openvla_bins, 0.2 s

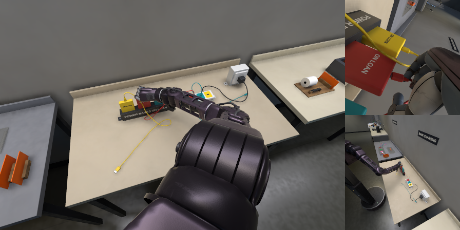R -145 -112 796, -41 -45 79, -90 31 -29, 11, tips 14 22 90, 15 56 91, 5 37 63, -8 34 55, -18 33 50. Base. Head -61 53. Camera 718, 0 -60 -80

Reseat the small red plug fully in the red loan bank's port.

130 129 121 128 128 128 44 128 128 128 129 126 128 128 128 128 128 128 128 128 128 128 128 128 128 128 128
